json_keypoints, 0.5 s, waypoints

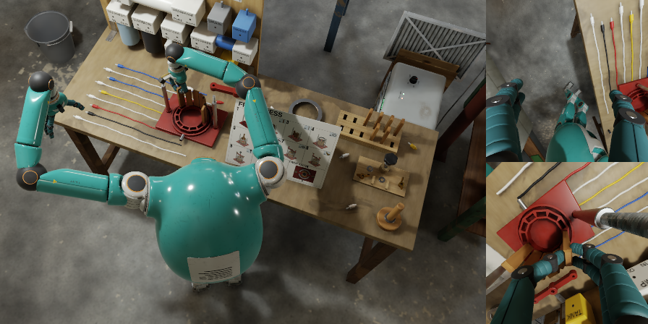R 537 51 181, 3 2 -100, 87 50 3, 6, tips 0 -10 145, 12 12 146, -12 13 146. L 361 469 314, 1 0 -100, 64 -77 1, 126, tips 0 75 145, 12 -74 147, -12 -74 147. Base. Camera -593 0 1771, 43 -9 -90, -15 -99 3
{"right": {"points": [534.2, 48.3, 300.5, 526.2, 44.2, 180.1, 548.3, 57.0, 181.0], "thumb": [0.0, -10.4, 144.5], "index": [11.5, 12.1, 146.1], "middle": [-11.5, 12.6, 145.8]}, "left": {"points": [359.7, 469.4, 434.4, 408.0, 413.1, 315.0, 314.1, 525.1, 313.7], "thumb": [0.0, 75.1, 145.4], "index": [11.5, -74.0, 146.6], "middle": [-11.5, -74.0, 146.6]}, "base": [0.0, 0.0, 0.000]}

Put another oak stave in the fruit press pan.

{"right": {"points": [533.5, 46.0, 286.5, 528.3, 43.7, 166.2, 545.6, 53.6, 166.9], "thumb": [0.0, 14.7, 130.5], "index": [11.5, -10.9, 135.1], "middle": [-11.5, -9.4, 134.9]}, "left": {"points": [359.9, 470.5, 434.4, 408.4, 414.3, 315.1, 314.5, 526.2, 313.7]}, "base": [0.3, 0.4, 0.000]}
